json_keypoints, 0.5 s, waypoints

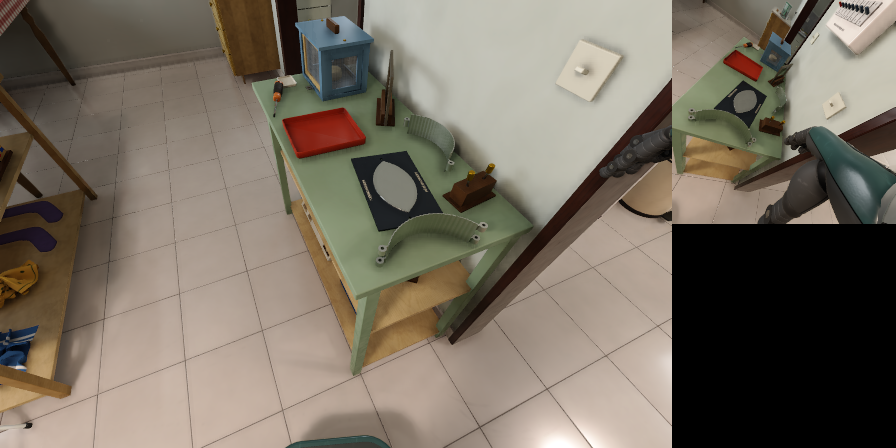R 341 -394 306, 0 0 -100, 100 0 0, 96, tips 15 -12 123, 21 106 124, 4 106 125, -13 107 122, -28 104 102. Base. Camera 125 -10 563, 63 -5 -77, -8 -100 0
{"arm": {"points": [340.9, -394.4, 426.1, 283.0, -394.2, 306.1, 399.0, -394.1, 306.1], "thumb": [14.9, -12.0, 123.1], "index": [21.1, 105.6, 124.2], "middle": [3.9, 106.3, 125.3], "ring": [-12.6, 106.7, 121.6], "little": [-28.2, 104.3, 102.2]}, "base": [0.0, 0.0, 0.000]}

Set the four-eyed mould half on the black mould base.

{"arm": {"points": [341.7, -394.4, 425.9, 283.7, -394.3, 305.9, 399.7, -394.2, 305.9]}, "base": [26.7, 116.0, -0.082]}
